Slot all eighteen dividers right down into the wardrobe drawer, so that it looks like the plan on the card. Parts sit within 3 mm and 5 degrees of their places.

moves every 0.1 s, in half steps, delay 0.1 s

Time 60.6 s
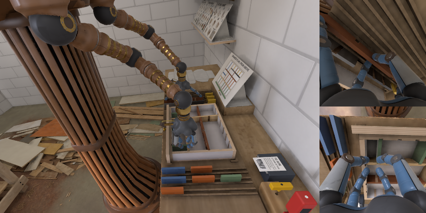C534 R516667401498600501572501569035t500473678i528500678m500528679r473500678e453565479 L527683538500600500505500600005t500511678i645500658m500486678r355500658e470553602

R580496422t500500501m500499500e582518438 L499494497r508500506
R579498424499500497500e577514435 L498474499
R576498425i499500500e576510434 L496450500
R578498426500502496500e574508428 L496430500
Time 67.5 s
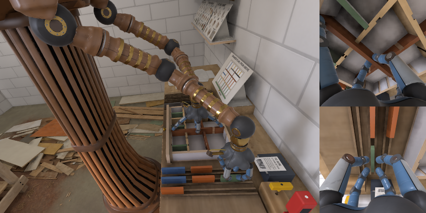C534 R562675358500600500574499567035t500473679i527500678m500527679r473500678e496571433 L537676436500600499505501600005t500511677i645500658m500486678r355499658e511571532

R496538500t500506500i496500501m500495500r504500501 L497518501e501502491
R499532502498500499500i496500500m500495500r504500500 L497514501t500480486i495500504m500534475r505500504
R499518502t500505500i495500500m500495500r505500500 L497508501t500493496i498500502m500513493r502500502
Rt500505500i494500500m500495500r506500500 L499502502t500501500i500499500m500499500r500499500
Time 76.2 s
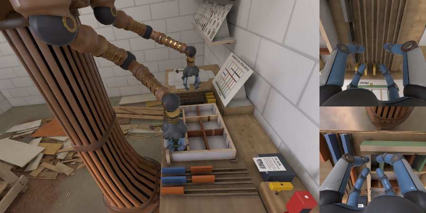C534 R501666396500600500573499568036t500473679i529499679m499529679r473500679e443568481 L547658547500600500432500574080t500555679i544500679m500456679r457500679e467553604

R472508403 L498500496t500488500i488500500m500512500r512500500
R475520414500502500500 L498498496t500487500i488500500m500512500r511500500
R482530437 L497498493t500487500i494500500m500506500r506500500
R491538469e510518476 L497498493t500487500i495500500m500505500r504500500
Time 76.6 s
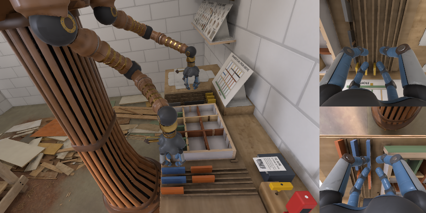C534 R495670377500600500574500568034t500473679i527500679m500527679r473500679e449580469 L547659547500600500432500574050t500539679i530500679m500469679r471500679e467553603

R496532488 L499504474t500497499i494500498m500506498r506500498
R497516498 L500512439t500489494i481500491m500520491r519500491
L498520415t500496500i500499500m500501500r500499500
L499526413t500492498i493500497m500507497r507500497e541528459
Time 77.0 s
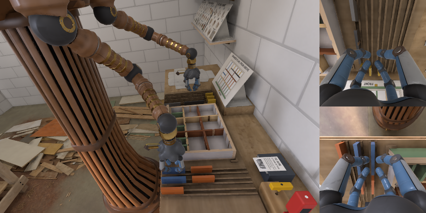C534 R495675375500600500574500568034t500473679i527500679m500527679r473500679e450583465 L547661538500600500432500574025t500527676i518500675m500482675r483500675e469556601

L499534429t500489496i487500493m500512493r512500493
L499542452t500503501i506500502m500495502r494500502
R498498499 L498544473t500506503i512500505m500489505r488500505
L497540489
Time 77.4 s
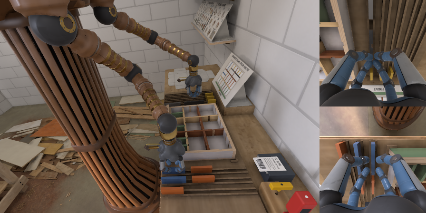C534 R495675374500600500574500568034t500473679i527500679m500527679r473500679e450583466 L547669524499600501432499574019t500522676i517500674m500483674r483500674e476562592

L497526498t500502502
L497510498r498500501
hold
hold
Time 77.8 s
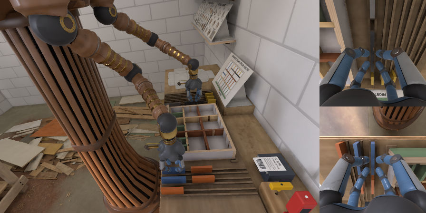C534 R495675375500600500574500568034t500473679i527500679m500527679r473500679e450582466 L547674524500600500432500574033t500527679i527500679m500474679r473500679e476566590

hold
hold
L498516499
L498534499t500497500i498500500m500502500r503500500
L497540498498502499500t500494500i495500500m500504500r505500500
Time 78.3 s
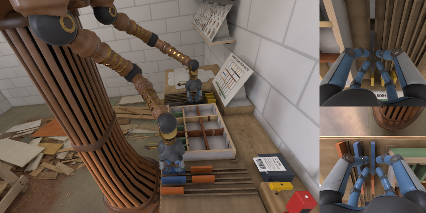C534 R495675375500600500574500568034t500473679i527500679m500527679r473500679e450583466 L547677524500600500432500574033t500527679i527500679m500474679r473500679e476566589

L497534498m500505500r505500500
L498518499t500494500i495500500m500505500r505500500
Lt500494500i495500500m500505500r505500500
Lt500499500i495500500m500505500r505500500
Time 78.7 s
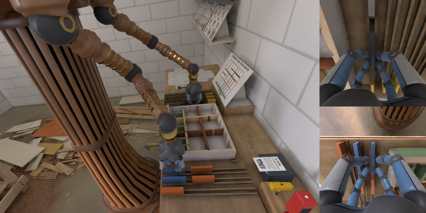C534 R495675375500600500574500568034t500473679i527500679m500527679r473500679e450583466 L547683524500600499433500574022t500520679i522500679m500479679r479500679e476570587

Li500500499m500500499r506500499
Lt500495497i495501497m499505497r504500497
L498494496t500491496i491501495m499509495r508499495e510494499
L498474496t500489495i487501494m499513494r510499494
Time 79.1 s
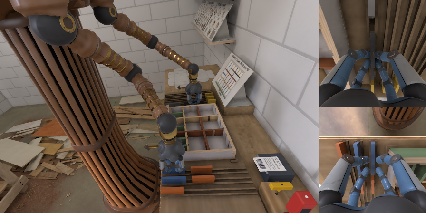C534 R495675375500600500574500568034t500473679i527500679m500527679r473500679e450583466 L547683524500600499433501574019t500519679i521499679m501480679r482501679e475570587

L498448499t500491496
L498424499i488503494m497511494r509498495
L498414492i489505494m497509495r508496495
L501422468502510501500r508496496e527466505
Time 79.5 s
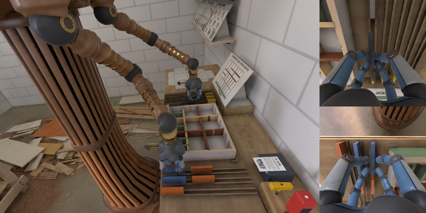C534 R495675375500600500574500568034t500473679i527500679m500527679r473500679e450583466 L547671524501600499433501574014t500516678i519497678m502483678r484502677e476565591

L504438439502520501500e549470485
L509462419500530500500e560480466
L510482410499536502500i489507494m496509495r508495496
L509492407500538500500
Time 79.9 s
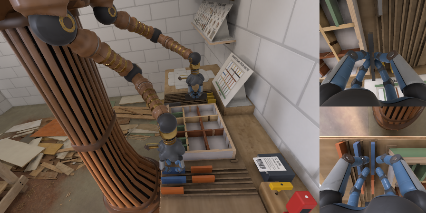C534 R495675375500600500574500568034t500473679i527500679m500527679r473500679e450583466 L549660510501600500447501585014t500516679i519498678m502482678r484502677e484559589

L508494406500538500500
L507496408500538500500
L507498408500538500500i489508494m495509495r508494496e559494438
L508498409498536499500e557492434
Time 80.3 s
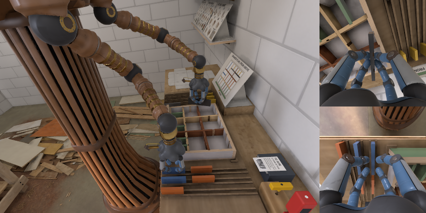C534 R495675375500600500574500568034t500473679i527500679m500527679r473500679e450582466 L551659490500600500474500596014t500516679i519498678m502483678r484502678e497558576

L509496407498536499500e552494431
L508496406499538497500e549494427
L507498408501538498500e547494423
L508498409500538500500t501492496i489508494m494509495r508493496e542494423
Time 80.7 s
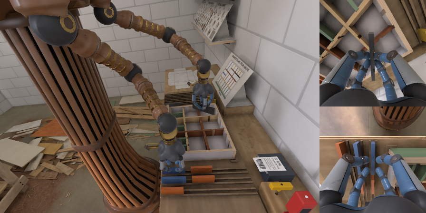C534 R495675375500600500574500568034t500473679i527500679m500527679r473500679e450582466 L554659470500600500502500600014t500516679i519498678m502482678r484502678e509557561

L508498409498538499500e539492421
L507498408498536499500
L507496408499536497500
L507498408499538497500
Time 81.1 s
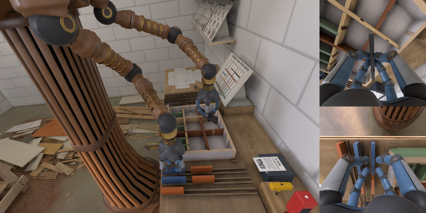C534 R495675375500600500574500568034t500473679i527500679m500527679r473500679e450582466 L556659450500600500530500595014t500516679i519498678m502482678r483501678e518555544

L509496407498538499500
L508496409500538500500e521488408
L508498409499538497500t501492495m493509495e518488405
L508502409499536497500e509494405
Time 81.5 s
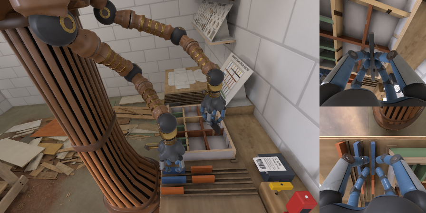C534 R495675374500600500574500568034t500473679i527500679m500527679r473500679e450582466 L559659431500600500557500582014t500516679i519498678m502482678r483501678e523553524

L507510415498534499500t501492495m492509495e502500408
L504522439498524499500t501492496r508493496
L501528468498514499500
L499520490t501492496
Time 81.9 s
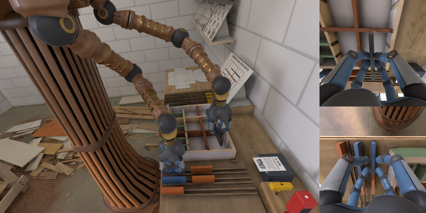C534 R495675374500600500574500568034t500473679i527500679m500527679r473500679e450583466 L560663415499600500573500568014t500516678i519498678m502482678r483501678e524553505

Lt501492496
Lt501492496
Lt501492496
Lt501492495
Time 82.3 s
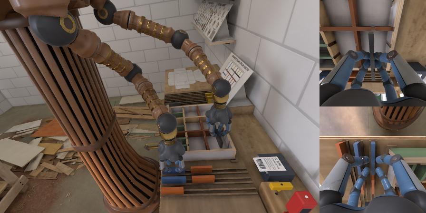C534 R495675374500600500574500568034t500473679i527500679m500527679r473500679e450582466 L560665414500600499574501567014t500516679i519498678m502482678r483501678e523554503

Lt501492495
L498498499501502498500t501492496
L501500503503506495500t501492496
L501504505503508495500t501492496
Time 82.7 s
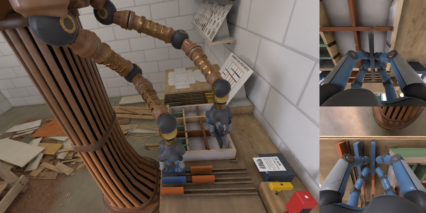C534 R495675374500600500574500568034t500473679i527500679m500527679r473500679e450583466 L561665414501600500575499566014t500516678i519498678m502482678r483501678e523554503

L500508504t502492496
L497510501t502492496
L497510501t502492496r508492495
L498510499t502492495
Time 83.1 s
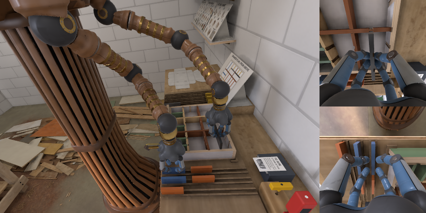C534 R495675374500600500574500568034t500473679i527500679m500527679r473500679e450583466 L561667415502600501577498564014t500516679i519498678m502482678r483501678e523555503

L497510501t502492495
L497508501t502492495
L497508501t502492496
L497508501t502492496r508493496
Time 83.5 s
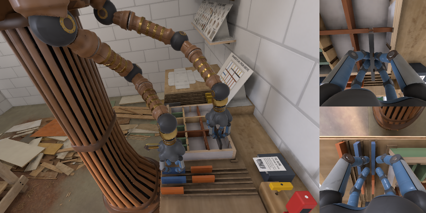C534 R495675374500600500574500568034t500473679i527500679m500527679r473500679e450583466 L561669415502600501577498564014t500516678i519498678m502482678r483501677e522556502

Lt502492496
Lt502492496
Lt502492496
Lt502492496
Lt502492496
Lt502492496
L499498502t502492495
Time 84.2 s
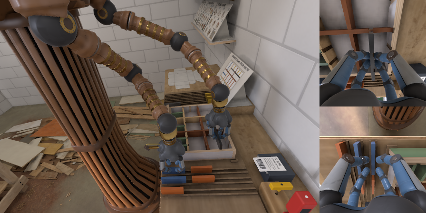C534 R495675374500600500574500568034t500473679i527500679m500527679r473500679e450583466 L561670415502600501577497564014t500516678i519498678m502482678r483501678e522557501

Lt502492495
Lt502492495
Lt502492496
Lt502492496
L497500501t502492496
L497512501t502492496
